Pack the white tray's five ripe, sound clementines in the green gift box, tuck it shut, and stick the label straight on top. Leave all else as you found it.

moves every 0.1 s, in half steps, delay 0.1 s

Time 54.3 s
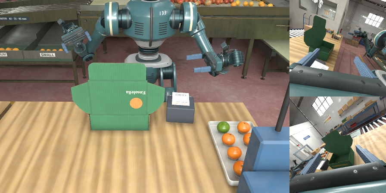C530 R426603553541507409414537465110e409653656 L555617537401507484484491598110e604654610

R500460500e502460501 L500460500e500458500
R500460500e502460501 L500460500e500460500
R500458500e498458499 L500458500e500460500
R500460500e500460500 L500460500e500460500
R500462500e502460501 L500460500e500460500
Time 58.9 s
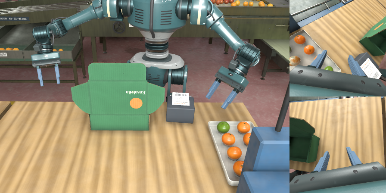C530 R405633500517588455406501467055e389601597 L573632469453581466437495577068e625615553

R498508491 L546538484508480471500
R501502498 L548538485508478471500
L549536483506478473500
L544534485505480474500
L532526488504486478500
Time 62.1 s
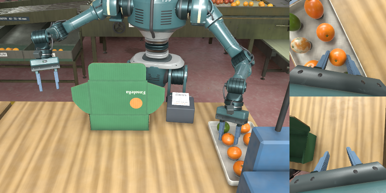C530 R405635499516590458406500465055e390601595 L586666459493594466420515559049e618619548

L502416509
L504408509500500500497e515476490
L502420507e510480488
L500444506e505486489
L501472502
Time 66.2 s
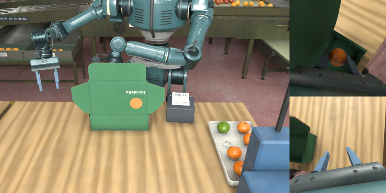C530 R405635499516590458406500465055e390601595 L464644497477594475463516592048e550606519

L491590487e491534524
L493582490
L496562493
L499542496498500499511
L500520500
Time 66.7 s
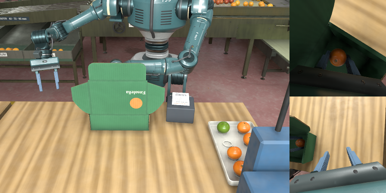C530 R405635499516590458406500465055e390601595 L462666494478594475462516591048e547612524

hold
L500500500
L500496500
L500470506
L501438513
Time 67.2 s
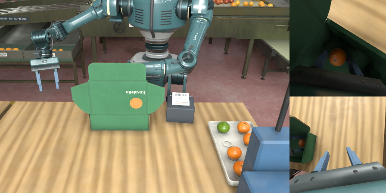C530 R405635499516590458406500465055e390601595 L462665494478594474463516591059e548612524

L502414515
L506404516500498500509
L526410518500496500500
L549424518500494500500
L577456516502492501500e563506489
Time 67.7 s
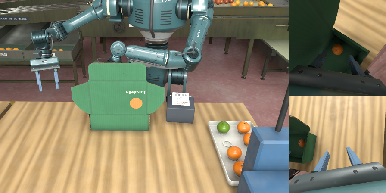C530 R405635499516590458406500465055e390601595 L468641499478594473460517590068e553606518

L597488511502490501500e584522499
L606508507500490500500
L606514507500490500500
L605514503500488500500
L605512496500488500500
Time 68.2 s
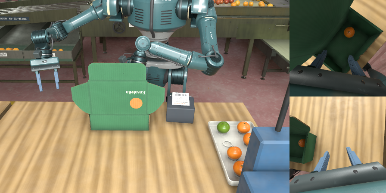C530 R405635499516590458406500465055e390601595 L496641501480593471451516586068e579610519

L605512488502488499500
L604512479502488499500
L600512468500488500500
L596512461500488500500
L593508451500488500500
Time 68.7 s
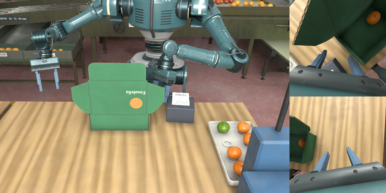C530 R405635499516590458406500465055e390601595 L524644494483593469442516580068e605608526

L591508445500488500500
L588508440500490500500
L584508437500490500500
L583508436500490500500
L585508435500488500500
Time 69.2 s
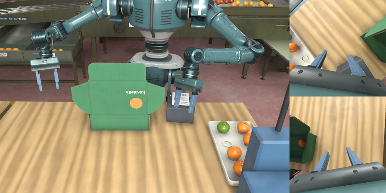C530 R405635499516590458406500465055e390601595 L548645477486593467434516574068e620601533

L585506435500488500500
L583506436500490500500
L583506436498490499500
L583506436498488499500
L583506436500488500500
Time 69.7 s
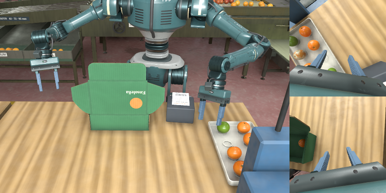C530 R405635499516590458406500465055e390601595 L571647459489593466426515566068e625597535

L580508439500490500500
L564506450498492501500
L545502465498494499500
L523500484
L505500495
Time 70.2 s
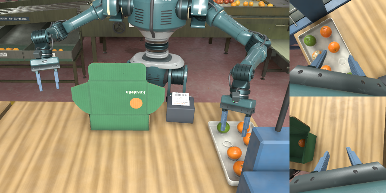C530 R405635499516590458406500465055e390601595 L586648448491593465422515561068e625595534

hold
hold
L506524487
L511548474500500500497
L507566469
L500570469500500500497
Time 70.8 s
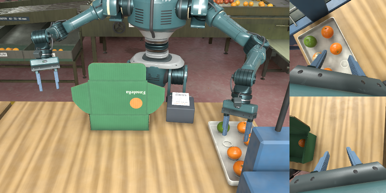C530 R405635499516590458406500465055e390601595 L587655444491593465422515561065e620599531

L496558476
L496544484
L498522491
hold
L500500500
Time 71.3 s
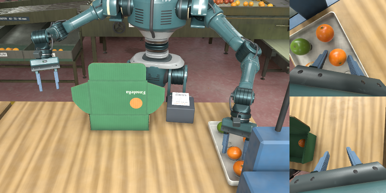C530 R405635499516590458406500465055e390601595 L587667439491593465422515561063e614603528

L500500500500500500497
hold
L500498500500500500497
hold
L500500500500500500497
